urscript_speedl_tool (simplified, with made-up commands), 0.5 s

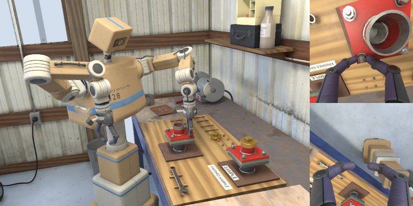R -229 498 1010, 0 100 0, -78 0 63, 24, tips 0 -21 130, 0 20 130. L 144 605 1290, 0 100 0, 0 0 100, 17, tips 0 18 145, 0 -16 145. Base. Camera 740, -2 32 95, 100 7 0

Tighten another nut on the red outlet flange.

right: speedl(in_tool([0.000, 0.000, 0.000, 0.00, 0.00, 0.00]), a=5)
right: rq_move(205)
right: set_thumb([0.000, 0.000, 0.000])
right: set_index([0.000, 0.000, 0.000])
left: speedl(in_tool([0.000, 0.001, -0.002, 0.00, 0.00, -0.20]), a=5)
left: rq_move(225)
left: set_thumb([0.000, -0.003, 0.004])
left: set_index([0.000, 0.002, 0.005])
set_base([0.000, 0.000, 0.000])
